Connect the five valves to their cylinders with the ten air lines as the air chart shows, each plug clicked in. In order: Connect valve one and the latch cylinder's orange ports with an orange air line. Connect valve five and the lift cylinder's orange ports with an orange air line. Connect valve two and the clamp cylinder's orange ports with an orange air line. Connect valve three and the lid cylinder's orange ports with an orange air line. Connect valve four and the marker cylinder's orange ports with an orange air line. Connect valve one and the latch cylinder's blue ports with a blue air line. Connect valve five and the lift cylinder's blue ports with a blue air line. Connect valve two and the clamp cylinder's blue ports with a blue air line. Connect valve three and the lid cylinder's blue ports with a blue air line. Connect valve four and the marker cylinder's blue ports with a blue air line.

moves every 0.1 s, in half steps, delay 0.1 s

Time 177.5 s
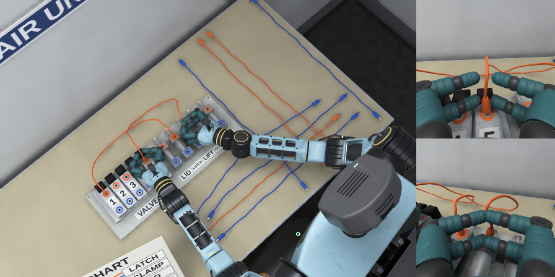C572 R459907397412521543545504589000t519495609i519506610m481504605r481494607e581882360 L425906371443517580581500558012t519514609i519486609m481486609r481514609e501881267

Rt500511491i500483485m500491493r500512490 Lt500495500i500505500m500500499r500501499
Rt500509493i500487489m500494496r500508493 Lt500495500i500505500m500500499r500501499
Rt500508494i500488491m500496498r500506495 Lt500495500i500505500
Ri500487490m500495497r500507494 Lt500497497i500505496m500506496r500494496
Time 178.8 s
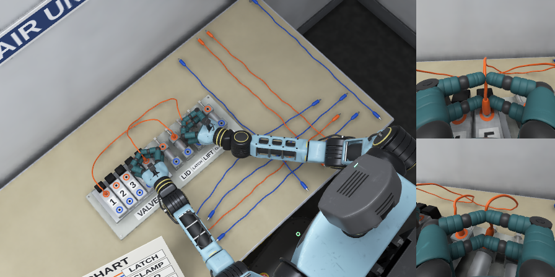C572 R459907397412522543545504589000t519495609i519506610m481503605r481494607e581882360 L425906371443517580581500558000t519507608i519493608m481490608r481511609e501881267

hold
hold
L502498499
hold
L503498498
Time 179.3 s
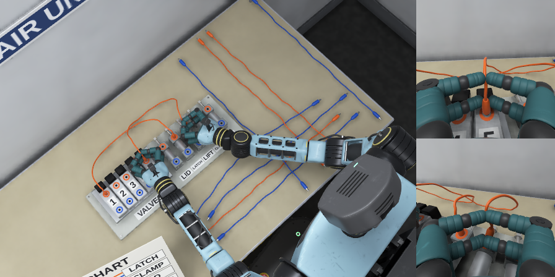C572 R459907397412522543545504589000t519495609i519506610m481503605r481494607e582882360 L425906371443517580581500558000t519507608i519493608m481490608r481511609e502881267

L508498498
Rt500513488i500481481m500489490r500514486 L508500498
Rt500514487i500480479m500487489r500515485 L508502498
L504504500
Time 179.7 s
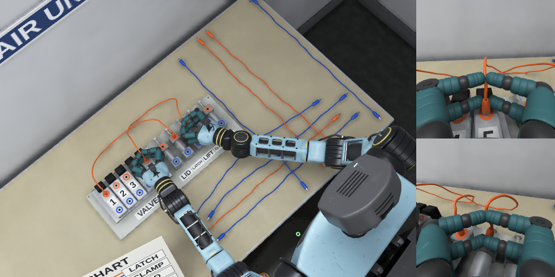C572 R459907397412522543545504589000t519495609i519506610m481503605r481494607e582882360 L425906371443517580581500558000t519507608i519493608m481490608r481511609e502881267

Rt500513489i500481482m500489491r500514487 L503506501
Rt500511491i500484486m500492494r500510491 L503512501
Rt500508494i500488491m500496498r500506495 L503518501
L503522501
